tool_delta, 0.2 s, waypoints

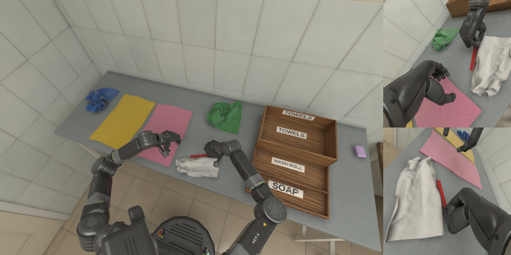R 35 991 431, 0 100 0, -81 0 58, 0, tips 21 44 80, 17 48 124, 6 43 75, -10 40 66, -22 39 60. L -168 898 452, 0 100 0, -71 0 -70, 50, tips 15 -14 124, 21 -79 125, 4 -79 125, -12 -80 121, -27 -81 110. Base. Camera 1010, -6 84 54, 100 7 0

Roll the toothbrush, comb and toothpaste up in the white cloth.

R500500508t499501499i500501500m500500500r500500500l500500501 L499500500500500499499t500499500i500500500m500500500r500500500l500500500 B500501500
